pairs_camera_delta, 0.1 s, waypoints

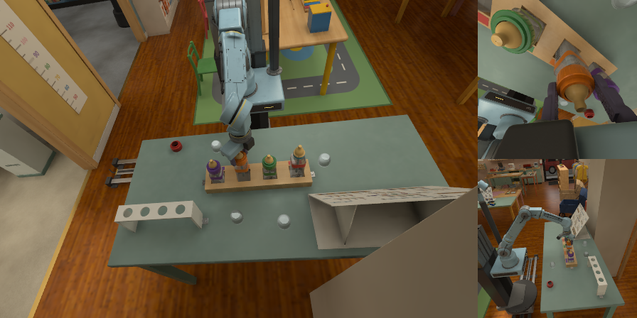R 17 -24 796, 13 55 82, -67 66 -33, 49. Base. Camera 806, -13 -55 -82

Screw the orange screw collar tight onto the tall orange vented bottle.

position x=+6 y=+16 z=-6 rotation rx=+5.1 ry=+21.4 rz=+31.8 grip=-6 | base forward=+0 left=-1 turn_left=+0.0
